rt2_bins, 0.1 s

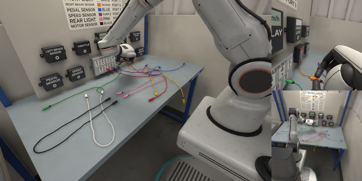R 746 -119 119, 47 -33 -82, -11 -94 32, 0, tips 24 52 155, 26 78 158, 9 64 89, -14 62 79, -31 60 72. Base. Camera 85 503 422, 57 -64 -52, -76 -65 -2

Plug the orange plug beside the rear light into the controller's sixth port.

0 132 146 125 118 130 133 255 128 128 128 128 128 128 128 128 128 128 128 128 128 128 128 128 128 128
